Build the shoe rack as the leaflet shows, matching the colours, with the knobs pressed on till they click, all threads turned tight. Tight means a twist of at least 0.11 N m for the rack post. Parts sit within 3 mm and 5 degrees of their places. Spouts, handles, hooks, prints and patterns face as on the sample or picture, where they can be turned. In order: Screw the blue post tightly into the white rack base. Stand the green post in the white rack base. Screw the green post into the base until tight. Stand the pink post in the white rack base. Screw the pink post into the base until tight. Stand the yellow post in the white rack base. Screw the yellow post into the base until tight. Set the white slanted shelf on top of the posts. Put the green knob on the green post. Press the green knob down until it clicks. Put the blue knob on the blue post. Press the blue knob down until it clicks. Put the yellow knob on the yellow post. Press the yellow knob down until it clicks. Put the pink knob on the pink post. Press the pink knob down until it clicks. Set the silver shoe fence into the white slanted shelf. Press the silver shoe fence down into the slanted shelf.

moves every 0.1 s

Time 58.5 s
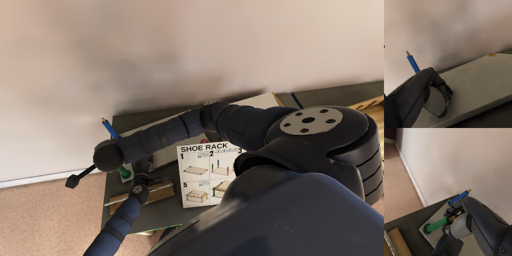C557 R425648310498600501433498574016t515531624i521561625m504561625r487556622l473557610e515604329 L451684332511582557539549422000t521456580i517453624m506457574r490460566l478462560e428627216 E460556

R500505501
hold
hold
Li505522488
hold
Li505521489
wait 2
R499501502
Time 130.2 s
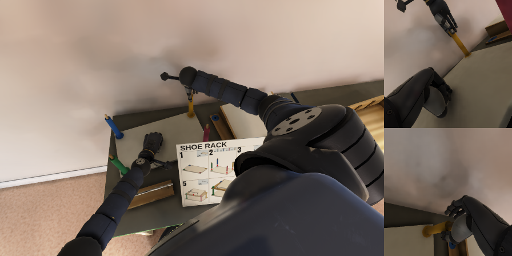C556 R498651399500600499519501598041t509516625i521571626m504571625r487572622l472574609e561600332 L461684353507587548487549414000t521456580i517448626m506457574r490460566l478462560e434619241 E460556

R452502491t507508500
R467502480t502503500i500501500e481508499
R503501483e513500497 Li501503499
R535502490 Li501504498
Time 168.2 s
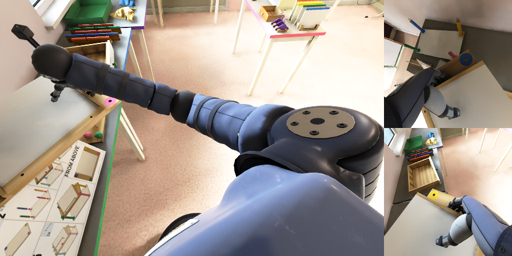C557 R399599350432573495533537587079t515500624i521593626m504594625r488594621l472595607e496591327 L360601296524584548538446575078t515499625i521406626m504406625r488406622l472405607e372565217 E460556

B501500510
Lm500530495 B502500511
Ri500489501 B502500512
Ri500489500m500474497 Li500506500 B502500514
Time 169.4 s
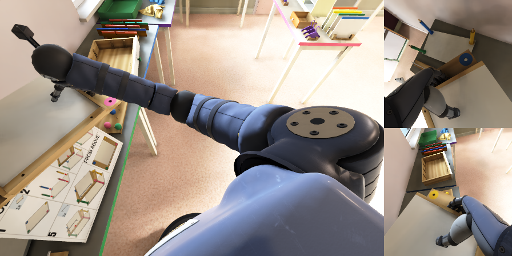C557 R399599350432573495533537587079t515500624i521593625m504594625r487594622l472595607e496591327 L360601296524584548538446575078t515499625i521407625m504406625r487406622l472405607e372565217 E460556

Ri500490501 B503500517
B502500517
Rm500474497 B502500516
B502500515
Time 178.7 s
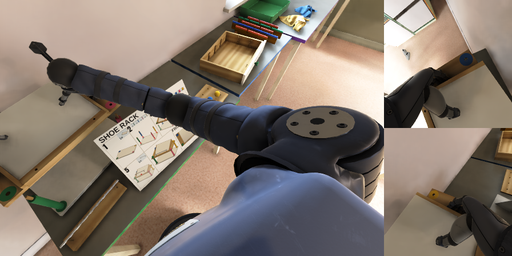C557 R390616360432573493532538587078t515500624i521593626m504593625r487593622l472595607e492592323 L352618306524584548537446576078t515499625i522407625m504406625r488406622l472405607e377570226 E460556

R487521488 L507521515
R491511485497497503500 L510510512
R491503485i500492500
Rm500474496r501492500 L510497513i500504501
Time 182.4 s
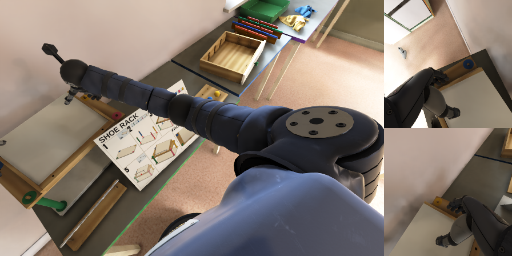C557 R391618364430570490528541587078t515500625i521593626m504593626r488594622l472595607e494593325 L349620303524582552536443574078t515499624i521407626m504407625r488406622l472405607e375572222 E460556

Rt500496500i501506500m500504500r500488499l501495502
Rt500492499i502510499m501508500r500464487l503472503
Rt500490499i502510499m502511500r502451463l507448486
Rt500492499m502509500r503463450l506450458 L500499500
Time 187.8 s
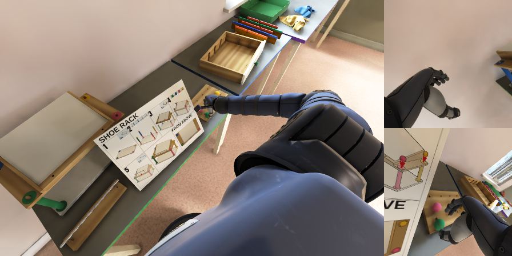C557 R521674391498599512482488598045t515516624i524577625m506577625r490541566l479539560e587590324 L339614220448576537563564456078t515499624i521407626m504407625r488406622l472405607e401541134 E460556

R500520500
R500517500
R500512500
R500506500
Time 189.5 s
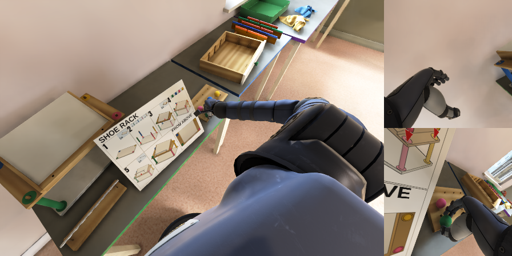C557 R521680391498599512482488598025t515526624i524566625m506566625r490540562l479539556e584594323 L339614220448577537563564456078t515499624i521407626m504407625r488406622l472405607e401541134 E460556

R500483500
R500484500t501513497r500500497l500500498
R500490500r500500497l500500498
R500496500
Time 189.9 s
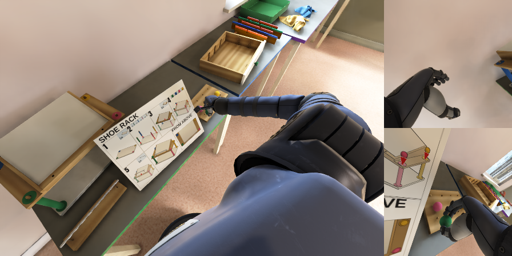C557 R521674391498599512482488598025t515526624i524565625m506566625r490540559l479540553e586590324 L339614220448576537563564456078t515499624i521407626m504407625r488406622l472405607e401541134 E460556

Rr500501498l500501498
hold
hold
R500491500500499500500r499501499l500501499
R500479499500498500500
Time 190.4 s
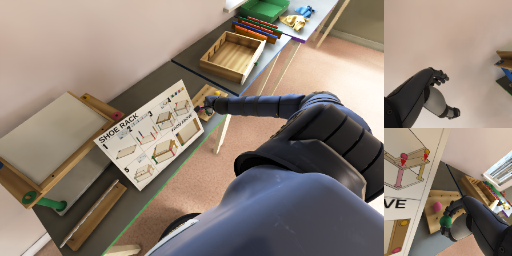C557 R521673391498599512482488598025t515526624i524565625m506566625r490541557l479541551e587589324 L339614220448577537563564456078t515499624i521407626m504407625r488406622l472405607e401541134 E460556

R498465496500496500500
R496456490500494500500m500493498r500501499e515464508
R491456480500494500500
R485461469499493500500
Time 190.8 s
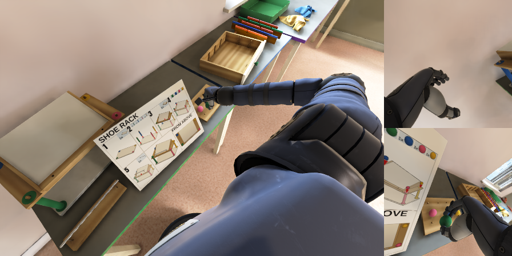C557 R519655387497599512475487596025t515526624i524565625m506566625r490542556l478542551e593575326 L339614220448577537563564456078t515499624i521407626m504407625r488406622l472405607e401541134 E460556

R481469461499493500500
R480476457500493500500
R478479456500493500500
R477479457499493500500
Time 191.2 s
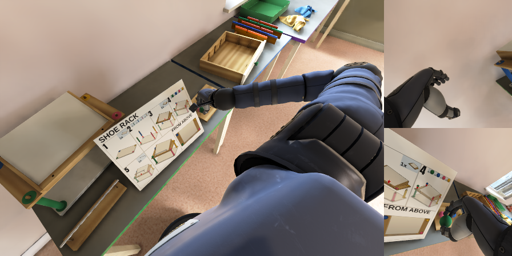C557 R510643369496599512465487593025t515526624i524565625m506566626r490542556l478542551e596570326 L339614220448576537563564456078t515499624i521407626m504407625r488406622l472405607e401541134 E460556

R472478461499493500500
R465477466500493500500
R459477474500493500500
R456477481500492500500e469532510
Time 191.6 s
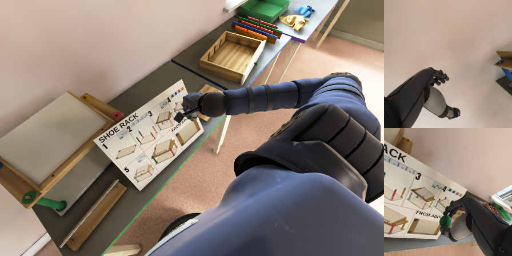C557 R495633354495599511455487588025t515526624i524565625m506566626r490542556l478542551e590579328 L339614220447576537563564456078t515499624i521407626m504407625r488406622l472405607e401541134 E460556

R453477485499492500500
R452476487499493500500
R452477488500493500500
R452477488500493501500
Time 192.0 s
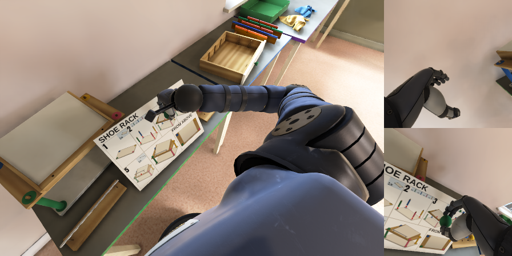C557 R476624348494599510446488583025t515526624i524565625m506566626r490542556l478542551e570593333 L339614220447577537563564456078t515499624i521407626m504407625r488406622l472405607e401541134 E460556

R453477488500493501500
R453477488500493500500
R454478489500493500500e445502508
R456479489500494500500e450497507
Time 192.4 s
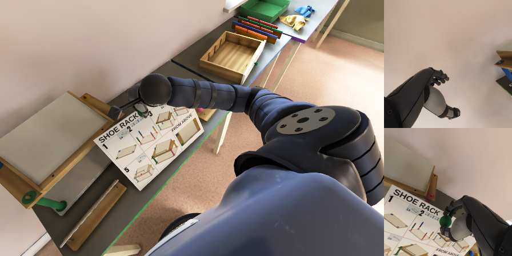C557 R453613342492599509436488576025t515526624i524565625m506566626r490542556l478542551e546597337 L339614220447577537563564456078t515499624i521407626m504407625r488406622l472405607e401541134 E460556

R465482491500495501500
R475487494500496501500
R487494496
hold
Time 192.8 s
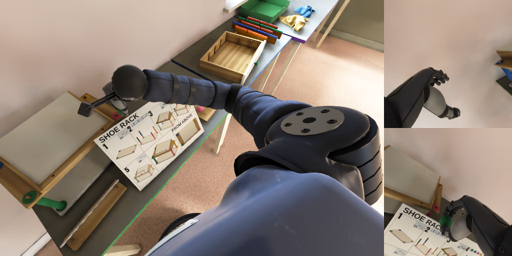C557 R441607339492599509432488572025t515526624i524565625m506566626r490542556l478542551e533596339 L339614220448577537563564456078t515499624i521407626m504407625r488406622l472405607e401541134 E460556

hold
hold
hold
hold
B500500502
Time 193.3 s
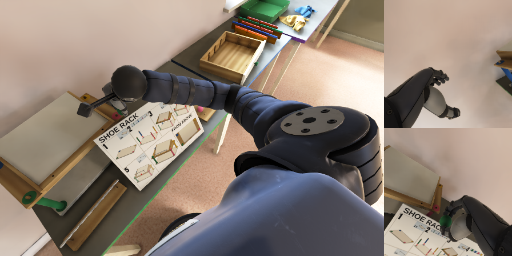C557 R441607339491599509432488573025t515526624i524565625m506566626r490542556l478542551e533596338 L339614220448577537563564456078t515499624i521407626m504407625r488406622l472405607e401541134 E460556

B502500511
B504500525
R499499500 L500500499 B506500540
L499501498 B507500551
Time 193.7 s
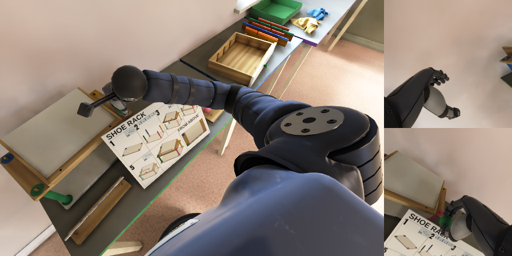C557 R441607339491599509432488573025t515526624i524565625m506566626r490542556l478542551e530596339 L338614220447576537562564456078t515499624i521407626m504407625r488406622l472405607e402541132 E460556

R498500499 B509501560
L500500498 B510501567
R499500499 B510501571
B510501571
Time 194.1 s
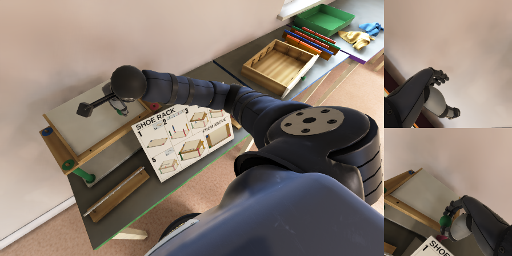C557 R441607339491599509432488573025t515526624i524565625m506566626r490542556l478542551e532596338 L339614219448577537563564456078t515499624i521407626m504407625r488406622l472405607e401541134 E460556

B510501568
B509501563
B508501555
B507500544
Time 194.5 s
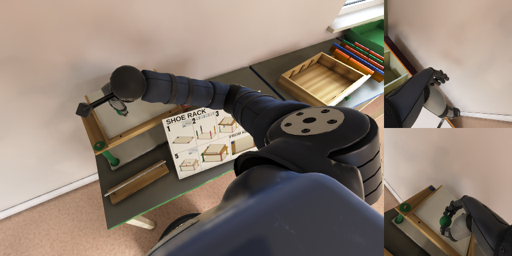C557 R441607339492599509432488573025t515526624i524565625m506566626r490542556l478542551e532596338 L339614219448577537563564456078t515499624i521407626m504407625r488406622l472405607e401541134 E460556

R502499501 B505500531
L500499502 B502500517
R503500501 L501499503
hold
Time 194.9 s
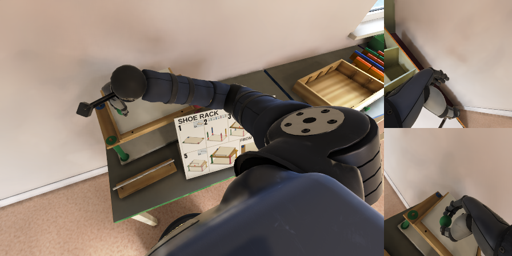C557 R441607339492599509432488573025t515526624i524565625m506566626r490542556l478542551e533596339 L339614220448577537563564456078t515499624i521407626m504407625r488406622l472405607e401541134 E460556

R501500500
hold
hold
R493505497t500513497i498494498m500493497
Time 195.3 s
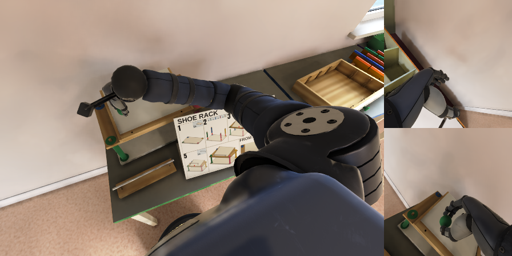C557 R441607339491599509432488573025t515526624i524565625m506566626r490542556l478542551e533596338 L339614220448576537563564456078t515499624i521407626m504407625r488406622l472405607e401541134 E460556

R486512494
R478519492500499500500
R471523489
R467526488500499500500
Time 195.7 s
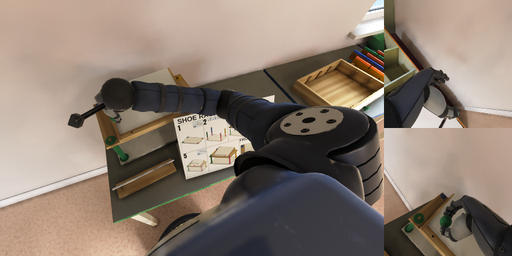C557 R432615336492599508432488572025t515525624i523565625m506566625r490542556l478542551e525599335 L339614220447576537563564456078t515499624i521407626m504407625r488406622l472405607e401541134 E460556

R467528487500498500500
R474530489
R482531493501499500500
R491526497e498506494
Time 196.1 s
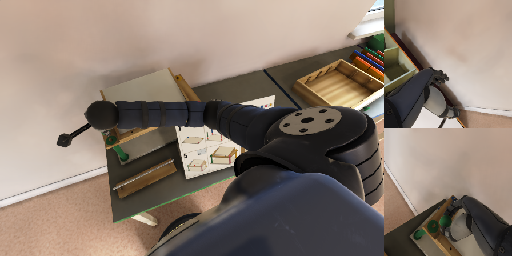C557 R420628332492599509430488570025t515525624i523565625m506566625r490542556l478542551e518604329 L339614220448577537563564456078t515499624i521407626m504407625r488406622l472405607e401541134 E460556

R498519499
R500509501500500501500
R500503500
hold
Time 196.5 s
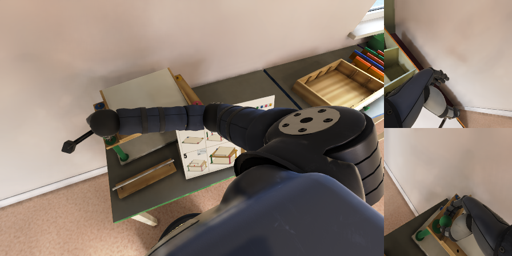C557 R419633331491599509430488570025t515525624i523565625m506566625r490542556l478542551e518605328 L339614220448577537563564456078t515499624i521407626m504407625r488406622l472405607e401541134 E460556

hold
R501503499
R501507499
R500509500
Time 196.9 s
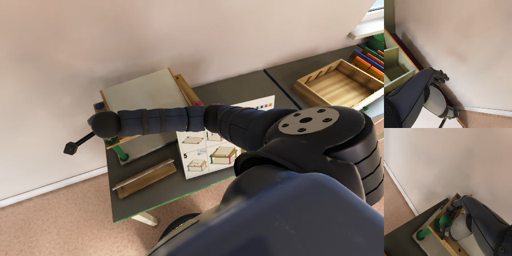C557 R419635331491599509430488570025t515525624i523565625m506566625r490542556l478542551e518605328 L339614220448577537563564456078t515499624i521407626m504407625r488406622l472405607e401541134 E460556

R500508500
R500507500
R500507500
hold
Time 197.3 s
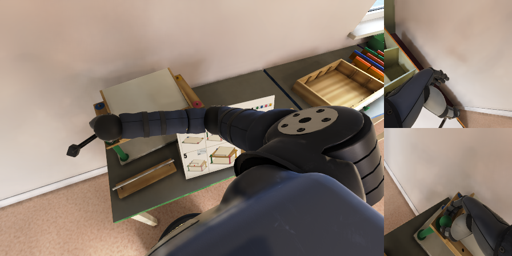C557 R419638331491599509430488570025t515525624i523565625m506566625r490542556l478542551e519607327 L339614220448576537563564456078t515499624i521407626m504407625r488406622l472405607e401541134 E460556

hold
R500501501
hold
Rt501510498i500496499m500495498
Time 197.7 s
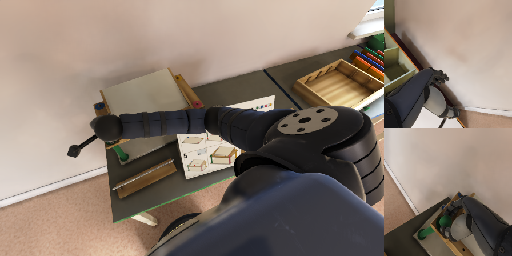C557 R419638331491599509430488570025t515525624i523565625m506566625r490542556l478542551e519607327 L339614220448577537563564456078t515499624i521407626m504407625r488406622l472405607e401541134 E460556

Rt500503500i500499500m500498500
Rt500499500i500501500m500501500
Rt500498500i500502500m500502500
Rt500498500i500503500m500503500
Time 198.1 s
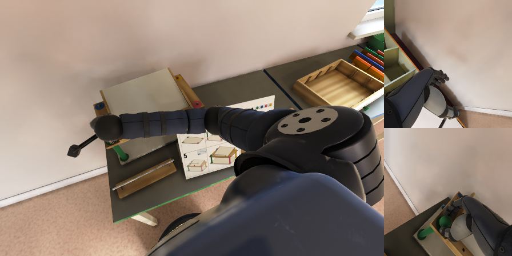C557 R419638331491599509430488570029t515523625i523566625m506567625r490542556l478542551e519607327 L339614220448577537563564456078t515499624i521407626m504407625r488406622l472405607e401541134 E460556

hold
Ri500502500m500503500r500500501
Ri500502500r500499502l500499501
R500499500i500502500r500497503l500499503
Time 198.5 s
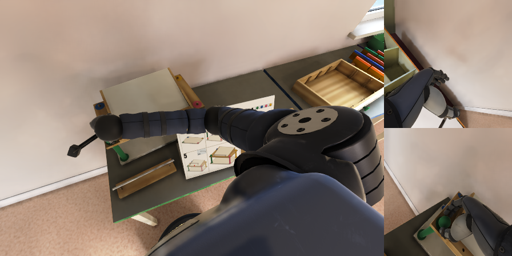C557 R419638331491599509430488570033t515522625i523569625m506571625r490542558l478541552e519607327 L339614220448577537563564456078t515499624i521407626m504407625r488406622l472405607e401541134 E460556

R501493499m500501500r500499505l501497504
R502489499i500501501r500499504l501499505
R501492500
R501497500t500501500i501501500r500500502l500500503
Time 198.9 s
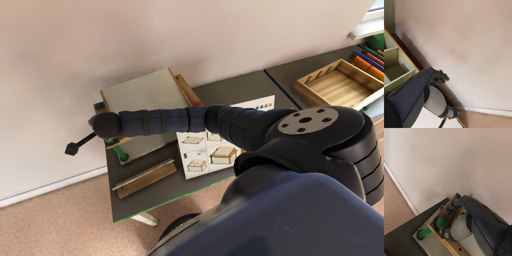C557 R419635331491599509430488570034t515522625i523571626m506571625r490540562l479539557e519606327 L339614220448576537563564456078t515499624i521407626m504407625r488406622l472405607e401541134 E460556

Rr500500502
Rr500500502l500500502
Rt500505500i500495500m500496500r500500503l500500502
R500499499t500512500i500488500m500488500
R500498499t500509500i500491500m500491500
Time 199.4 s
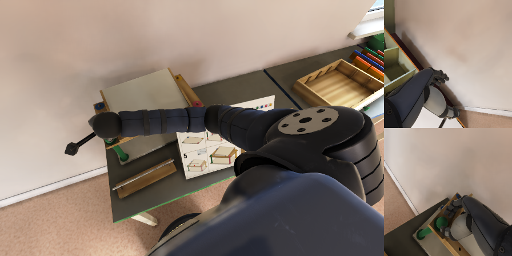C557 R420635331491599509430488570024t515527625i524566626m506567626r490540566l478539560e519606327 L339614220448577537563564456078t515499624i521407626m504407625r488406622l472405607e401541134 E460556

Rt501513497i499495499m500494498r500500499l501500499
Rt500503500i500497500m500497500r499500500l501500500
R501501500t501511496i499494498m500494498r500500499l500500499
R501503500t503522491i498488496m499488495r500500497l500500498
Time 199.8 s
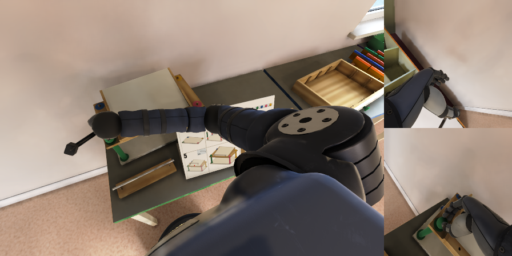C557 R420635331491599509430488570008t515536624i524559625m506559625r490540566l479539559e519606327 L339614220448576537563564456078t515499624i521407626m504407625r488406622l472405607e401541134 E460556

R500506500t503523489i498488495m499488494
R500511500t501512496i499496499m500495498r500500497l501501497
R499515502t501506498i500498500m500500501r500500497
R499518503t501505499i500499500l501501498
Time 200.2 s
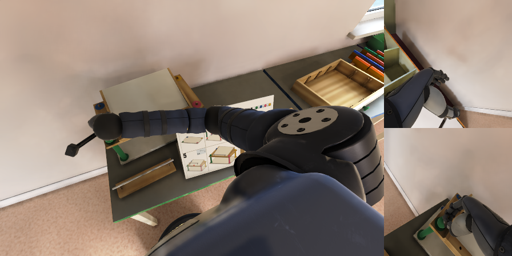C557 R419635331490599509430486570000t515545621i523553623m506552622r490540562l479540556e518607328 L338613220447576538562565456078t515499624i521407626m504407625r488406622l472405607e400541135 E460556

R500519503t501503500i500499501m500500501r500500497l500500498
Rt501499501i500501501m500502501l500500498
Rt500496502i500500501m500503502r500501497l500500498
Rt500494503m500503503l500501498
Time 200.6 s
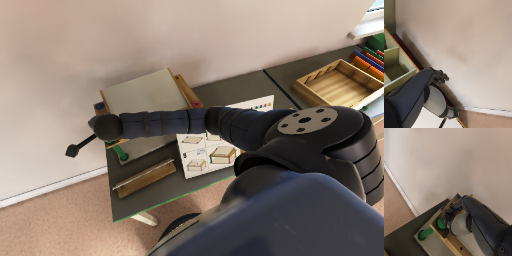C556 R419635331489599509430486570000t516547620i523556625m506553621r490541558l479540553e518607328 L338614220447576538562565456078t515499624i521407626m504407625r488406622l472405607e400541135 E460556

Rt500492503i500501500m500504503r500502499l500501499
Rt499491504i500501500m501505503r500501502l500500501e502511489
Rr500500503l500499503e502520478
Rr500499503e502524471
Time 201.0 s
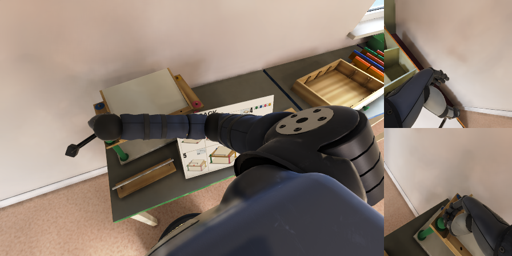C557 R419635331489599509430486570000t516546620i524557625m506553622r490541560l478540554e518610324 L338613220447576538562565456078t515499624i521407626m504407625r488406622l472405607e400541135 E460556

Re500524469
Rr500500502l501500501e499522467
Rt499490504m500505503l501500501e499517472
Ri500501500
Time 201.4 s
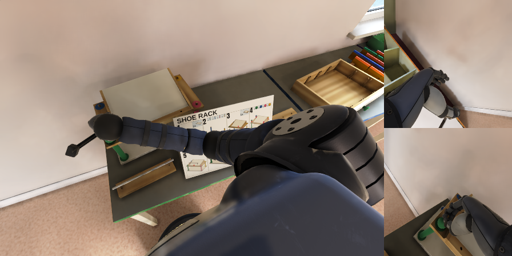C556 R419635331489599509430486570000t516546620i524557625m506553622r490541562l479540556e517618312 L338613220447576538562565456078t515499624i521407626m504407625r488406622l472405607e400541135 E460556

Rr500500501l500500501
Rl500500501
Rr500499501
Rt499491504i500499500
R500515504t499489504i500501500m500506503
R500510504t499482505i500508501m501513504r500500501l500500501e502498504
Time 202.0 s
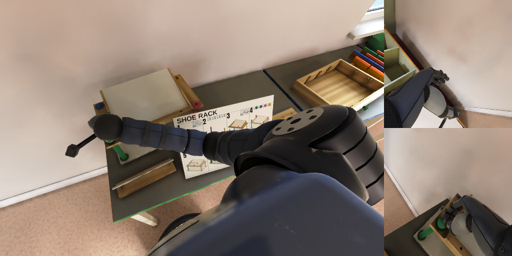C556 R419635331490599510430486570000t516546620i524558625m506554622r490540563l479540557e517619311 L338613220447576538562565456078t515499624i521407626m504407625r488406622l472405607e400541135 E460556

R500505503t499473504i500516500m501520503r500500502l500500502e501496508
R501501503t499472504i500517500m500519502e501495509
R503495501t499471503r500500502e500494508
R504481501500501500500t499488500i500505500l500499501e496493507
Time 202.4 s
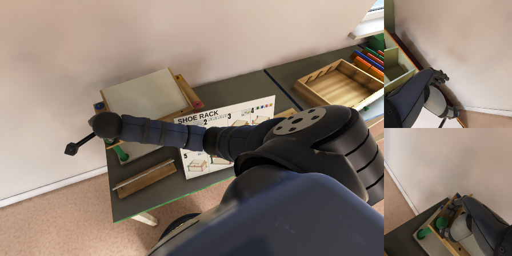C557 R420634331492599509430488570041t515519625i524576625m506575626r490540565l479540559e518616314 L339614220448577537563564456078t515499624i521407626m504407625r488406622l472405607e401541134 E460556

R512475505501503499500t500497500e500494508
R526476513501504499500e510497509
R537483520501505499500t500502500e522502506
R545493524501506498500
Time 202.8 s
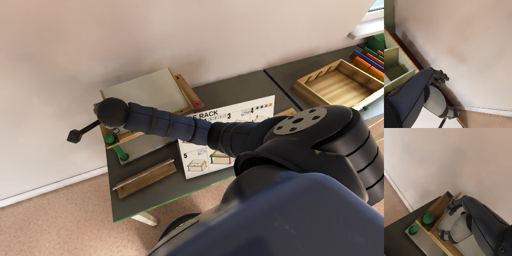C557 R430624336493599510434488574046t515516625i524577626m506576626r490540566l478539560e523616317 L339614220448577537563564456078t515499624i521407626m504407625r488406622l472405607e401541134 E460556

R548501525501506498500
R548503525501505498500
R547504525501505498500
R546504525501505498500
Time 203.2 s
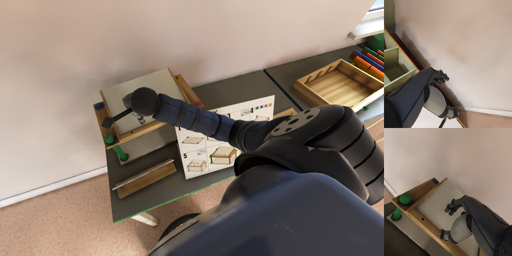C557 R451625347497599512440488579045t515517624i524577626m506576626r490540566l478539560e540616319 L339614220448576537563564456078t515499624i521407626m504407625r488406622l472405607e401541134 E460556

R546505524501505498500
R547505525501506498500
R548504525501506498500e545487502
R548504524500505498500e545483501
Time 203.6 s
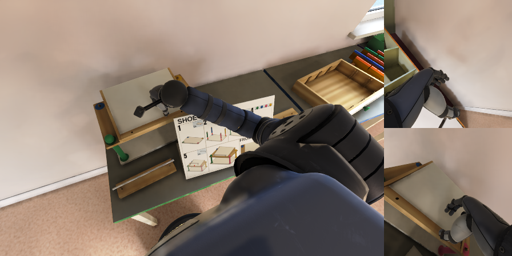C557 R472627358500599514447488584045t515517624i524577626m506576626r490540566l478539560e560612320 L339614220448577537563564456078t515499624i521407626m504407625r488406622l472405607e401541134 E460556

R547504525500505498500e543482498
R546504525501505498500e542481496
R547504525501505498500
R547504524501505498500
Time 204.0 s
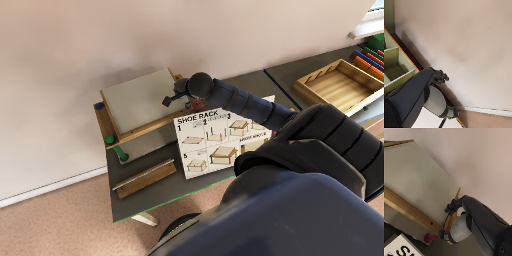C557 R494629369504599514453489587045t515517624i524577626m506576626r490540566l478539560e579603318 L339614220448577537563564456078t515499624i521407626m504407625r488406622l472405607e401541134 E460556

R547504524501506498500
R547504525501506498500
R547504525500505498500
R547504524500505498500
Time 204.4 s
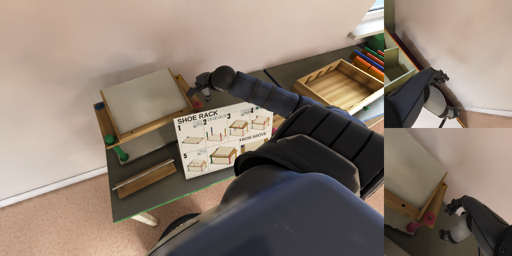C557 R515630379508599514460490591045t515517624i524577626m506576626r490540566l478539560e593593314 L339614220448576537563564456078t515499624i521407626m504407625r488406622l472405607e401541134 E460556

R547505524501505498500
R548505523501505498500
R549504523501505498500
R548504522501505498500
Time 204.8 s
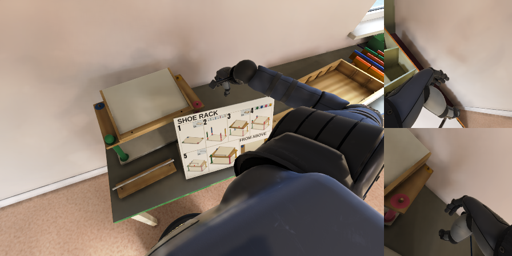C557 R536632390511598515466490594045t515517624i524577626m506576626r490540566l478539560e602586308 L339614220448576537563564456078t515499624i521407626m504407625r488406622l472405607e401541134 E460556

R548505521500505498500
R549505520500505498500e509494490
R550505518501505498500e508494491
R550505517501505498500
